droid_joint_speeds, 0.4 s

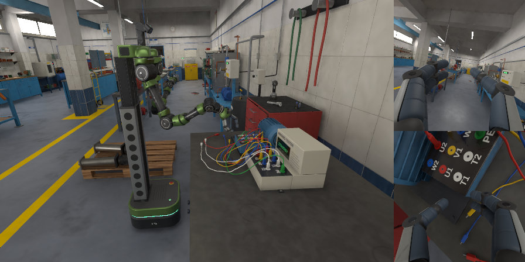R joints 24 17 104 33 -66 118, 661 -430 1053, 49 -25 -84, -80 -52 -31, 41, tips 0 -30 145, 12 28 146, -12 28 146. L joints 70 -8 136 -141 18 -134, 205 691 1328, -18 89 42, 98 15 11, 40, tips 0 29 146, 12 -28 147, -12 -28 146. Torso joints 682. Base. Camera 336 -1722 1531, 5 94 -35, 100 -7 -3

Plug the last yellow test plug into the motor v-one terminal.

[-0.04, 0.26, -0.43, -0.40, -0.31, 1.24, 0.68, 0.000, 0.000, 0.000, 0.000, 0.000, 0.000, 0.000, 0.000, 0.000, 0.00, 0.00, 0.00, 0.00, 0.00, 0.00, 0.68, 0.000, 0.000, 0.000, 0.000, 0.000, 0.000, 0.000, 0.000, 0.000, 0.000, 0.000, 0.000, 0.000]
